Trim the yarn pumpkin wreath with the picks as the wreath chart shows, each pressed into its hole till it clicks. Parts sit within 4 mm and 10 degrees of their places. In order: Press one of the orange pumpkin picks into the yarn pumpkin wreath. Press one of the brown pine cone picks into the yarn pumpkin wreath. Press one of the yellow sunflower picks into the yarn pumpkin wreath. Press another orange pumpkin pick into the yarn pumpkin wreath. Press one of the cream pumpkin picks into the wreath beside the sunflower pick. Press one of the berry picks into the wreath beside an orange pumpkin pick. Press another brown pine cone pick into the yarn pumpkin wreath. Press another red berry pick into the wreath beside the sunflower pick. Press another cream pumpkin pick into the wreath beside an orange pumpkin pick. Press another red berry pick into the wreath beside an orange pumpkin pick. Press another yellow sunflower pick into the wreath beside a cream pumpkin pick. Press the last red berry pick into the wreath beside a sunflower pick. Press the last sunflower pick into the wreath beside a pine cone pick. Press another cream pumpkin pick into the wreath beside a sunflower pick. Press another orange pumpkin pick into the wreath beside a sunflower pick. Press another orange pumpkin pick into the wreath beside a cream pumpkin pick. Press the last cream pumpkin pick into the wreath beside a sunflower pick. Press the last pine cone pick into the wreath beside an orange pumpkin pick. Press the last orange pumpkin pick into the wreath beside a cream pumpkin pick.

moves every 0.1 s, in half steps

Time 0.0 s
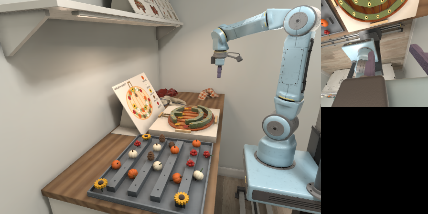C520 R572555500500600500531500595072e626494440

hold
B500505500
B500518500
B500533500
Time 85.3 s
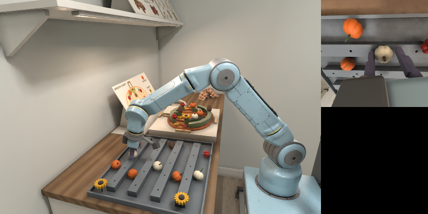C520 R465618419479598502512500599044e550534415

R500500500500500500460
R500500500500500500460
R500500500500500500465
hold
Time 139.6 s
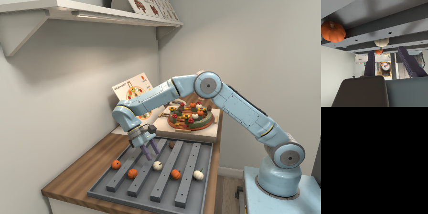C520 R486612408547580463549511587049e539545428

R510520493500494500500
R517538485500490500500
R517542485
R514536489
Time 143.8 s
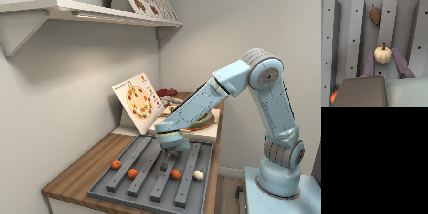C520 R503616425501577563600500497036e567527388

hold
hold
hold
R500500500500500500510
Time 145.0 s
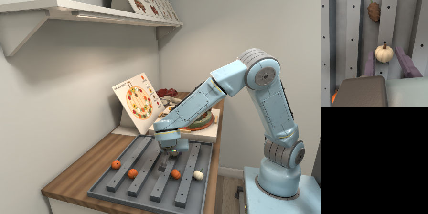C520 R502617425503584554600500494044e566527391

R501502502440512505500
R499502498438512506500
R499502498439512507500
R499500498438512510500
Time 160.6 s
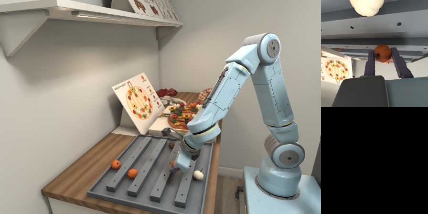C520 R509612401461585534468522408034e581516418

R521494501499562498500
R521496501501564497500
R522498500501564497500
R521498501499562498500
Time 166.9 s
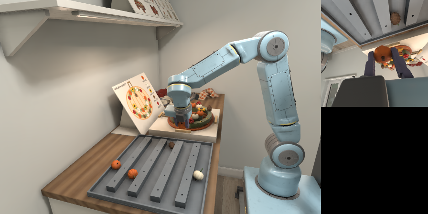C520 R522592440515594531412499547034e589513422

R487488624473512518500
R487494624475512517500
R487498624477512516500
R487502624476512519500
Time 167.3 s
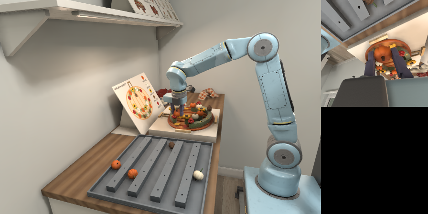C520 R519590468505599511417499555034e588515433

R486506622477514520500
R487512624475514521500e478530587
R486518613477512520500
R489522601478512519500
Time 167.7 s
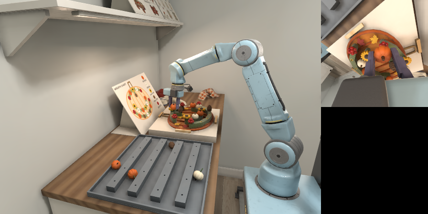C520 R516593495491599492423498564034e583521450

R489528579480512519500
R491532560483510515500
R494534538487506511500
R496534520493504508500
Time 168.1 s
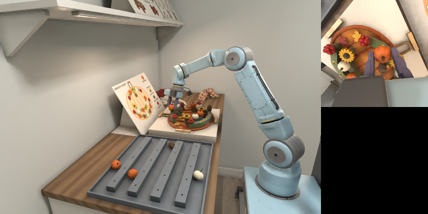C520 R514598508480596481428498569034e580528463

R499524507
hold
hold
R500498500
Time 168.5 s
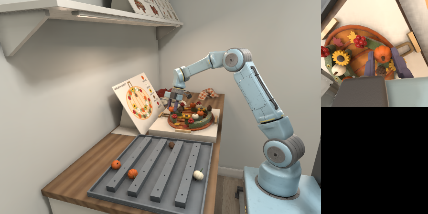C520 R514602510477595480428498570034e580529465

hold
R499502498
R498504496
R498506496
R499508498
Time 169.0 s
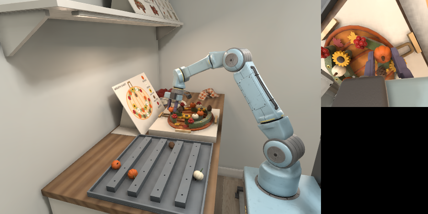C520 R513603509477595480428498570034e580529465

R500510500
R500512500
hold
R500504500
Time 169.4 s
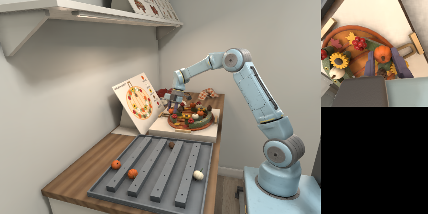C520 R513605509477595479428498570034e580529465

hold
hold
R500512500
R500522500
R500524500
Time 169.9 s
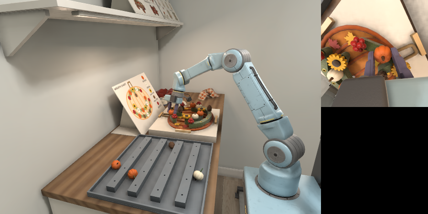C520 R513607509477595480428498570034e579530466

R500520500
hold
hold
R499506498
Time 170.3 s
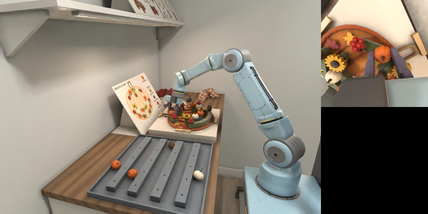C520 R513608509476595480428497570034e580530466

R499494498
R499492498
hold
hold
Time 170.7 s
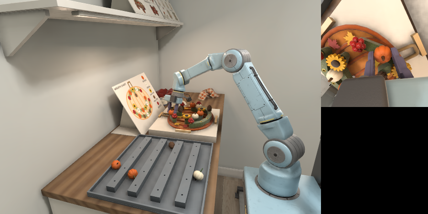C520 R513607509477595479428498570034e580530466

R499496503500502500510
R500498500500502500508
R500498500
hold
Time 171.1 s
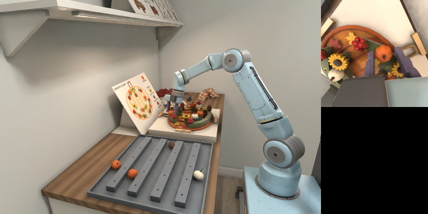C520 R513606509477595479429498570042e580530466

R500496500
R500476496
R497454486501504497500
R483450455505518493500
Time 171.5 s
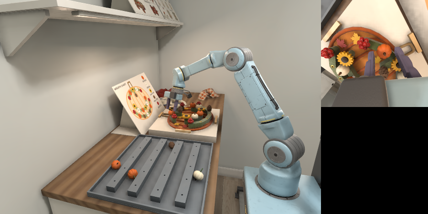C520 R513600507478596481431498573042e580528464

R466460421511532486500
R456472395512536483500
R450480384512538483500
R447486381509536482500
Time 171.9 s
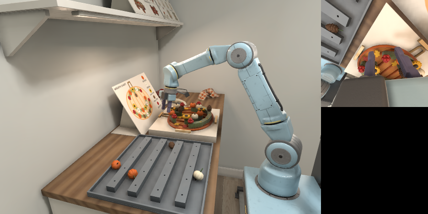C520 R504595487485599493450499587042e577522447

R445490378507534483500
R446496380506534481500
R447498377505534482500
R446504380505532482500
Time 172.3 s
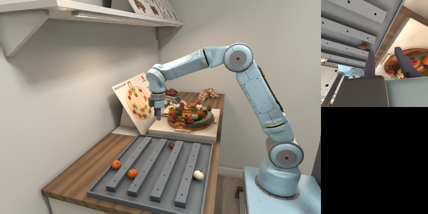C520 R491593456499600501477499597042e569523434

R446504380503532483500
R446508380500532482500
R446512380500532482500
R447516381500532482500
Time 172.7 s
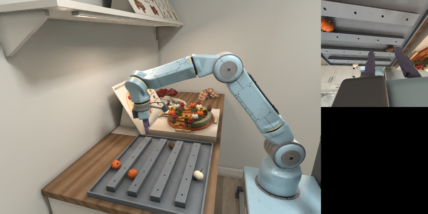C520 R480595430513599500502499600042e556530424

R446520380498534481500
R449526385496534482500
R450532393496534482500
R458538409495532485500
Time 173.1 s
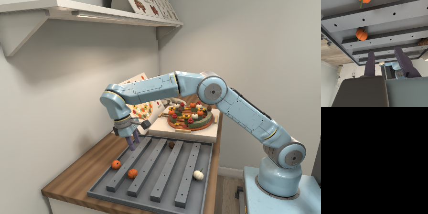C520 R469601405526596493528499596042e539545413

R466542430494528487500
R476544451495522489500
R485544469496514491500
R494528487496508497500
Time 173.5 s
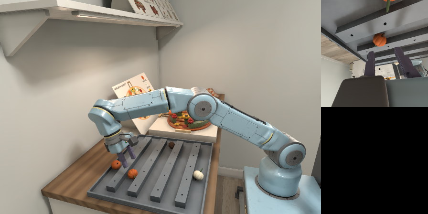C520 R465609395531594487541499591042e530558409

hold
hold
hold
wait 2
R499500503
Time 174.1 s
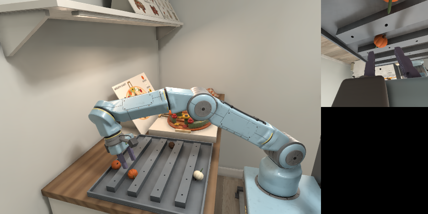C520 R464610395531594486542500591042e530558409

hold
hold
hold
R506524495
R513548489
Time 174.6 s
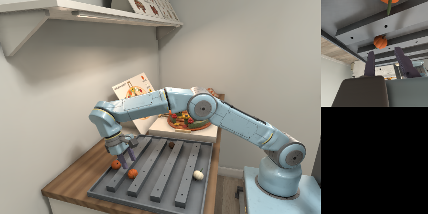C520 R465613395531594486542500591042e530557409

R513550489
R509540496
R506526499
R504512500
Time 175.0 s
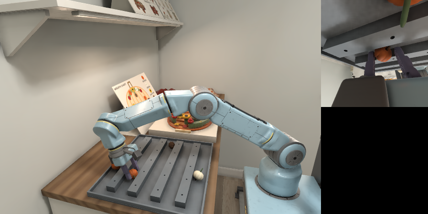C520 R467621394531594486542500591042e531556408

R503504501
hold
hold
hold
R500500500500500500460
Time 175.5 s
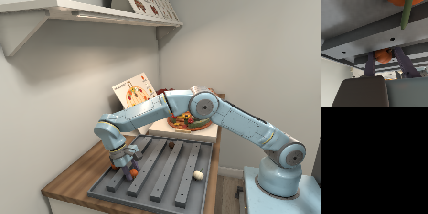C520 R467622394531594486542500591042e531556408

R500500500499500498460
R500500500499500498460
R500500500500500500500
hold
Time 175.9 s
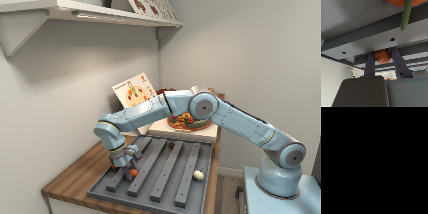C520 R467622394531594485542500591034e531556408

hold
hold
R500476500502502504500
R503452501505506506500
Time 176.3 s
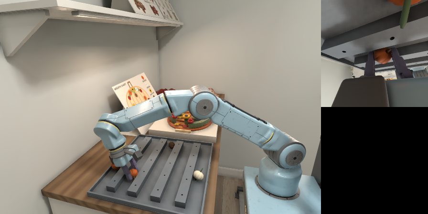C520 R467620394530594485543500590034e531555408

R510448506517518521500e548440475
R515462513526530534500e574416460
R519472517532534538500
R521484521535536536500
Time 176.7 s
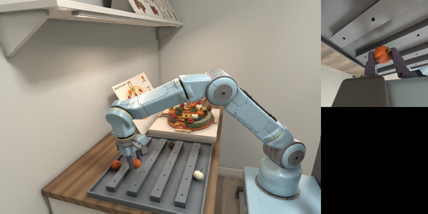C520 R470611396508600498560497580034e545540401

R522496518538536533500
R522504518540536532500
R519514515539534525500
R513522514536530520500
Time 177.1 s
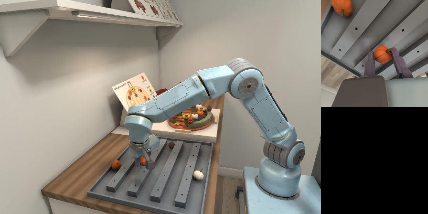C520 R475612400489597523578494562034e557533390

R508524507524520513500
R504522503
R499514503503502501500
R500506500502500499500
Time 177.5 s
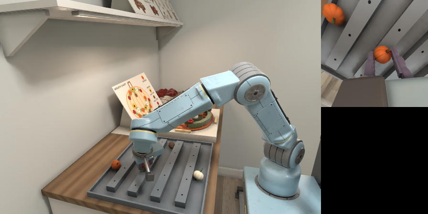C520 R476616402485591538585492551034e557535383

hold
R500500500
hold
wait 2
R499502498
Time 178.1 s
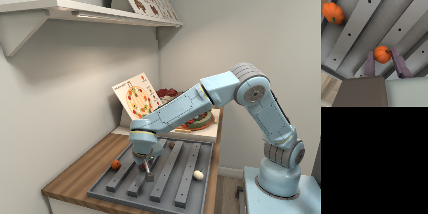C520 R476617401486591538585492551034e557536383

hold
hold
hold
R500500500500500500510
hold
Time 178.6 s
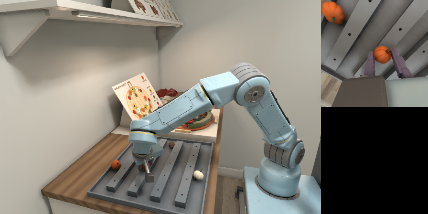C520 R476617401486591538585492551036e557536383

hold
hold
R499500498
R496500497
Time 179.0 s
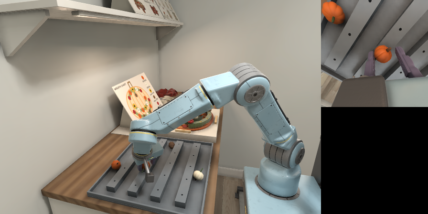C520 R476617401486591538585492551044e557536383

R496500497488508495500
R497502499468524484500
R497502504452536479500
R497502504447540482500
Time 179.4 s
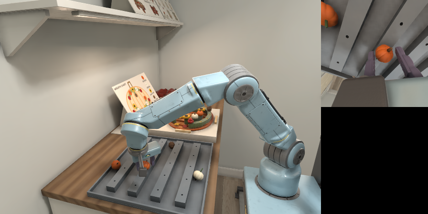C520 R475617401500598520592492539044e551537391

R499500503445540487500
R499500503444538490500
R499498503444540494500
R497498504444540498500
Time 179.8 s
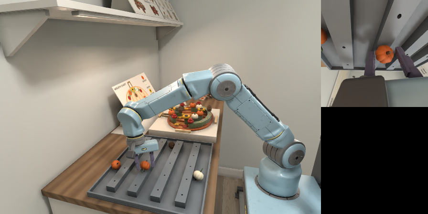C520 R475617401507597478599495513044e547538405

R500498504444542503500
R499498507445542507500
R500496504445542511500
R500496504444542514500
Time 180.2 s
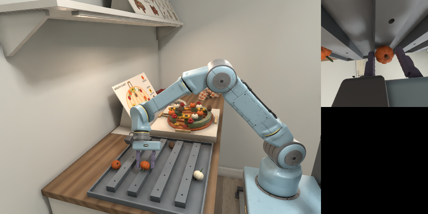C520 R475617402491580441598498482044e548535417

R501496506460532513500
R500498504481516507500
hold
hold
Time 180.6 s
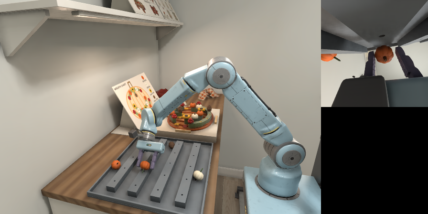C520 R475616403477567429595499469044e550534423

hold
hold
R500500500500500500460
R502500499500500500460
R502500499500500500460
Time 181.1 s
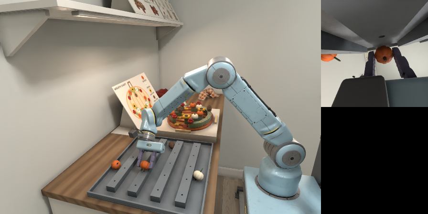C520 R475616403477567429595499469035e550534423

R500500500500500500490
R500500500500500500490
R500500500500500500490
hold
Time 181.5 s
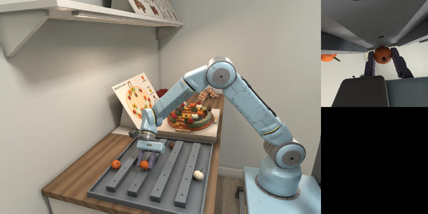C520 R475616403477567429595499469034e550534423

hold
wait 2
R504476503502502499500
R509450509504506498500
R525436528513518494500
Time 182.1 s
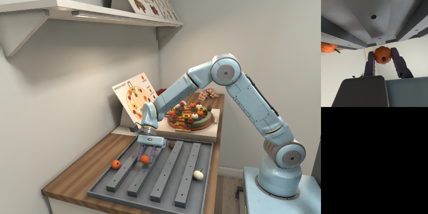C520 R476609405475569432594499465034e554531422

R541440551522530490500
R560446573526538485500
R572454589528542480500
R579466597527542478500
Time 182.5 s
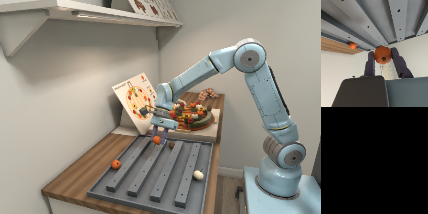C520 R490598421468584456579498439034e572520418

R582474600524540477500
R585482601522540476500
R584486599521538474500
R583492598517538472500
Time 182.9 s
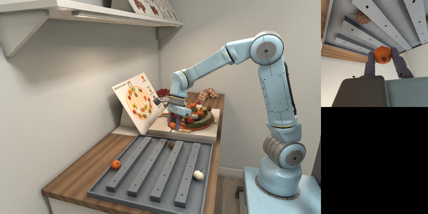C520 R508594443474594479558497418034e586514419

R586494598515540471500
R589498601515540471500
R589502601512540470500
R588506599508542467500
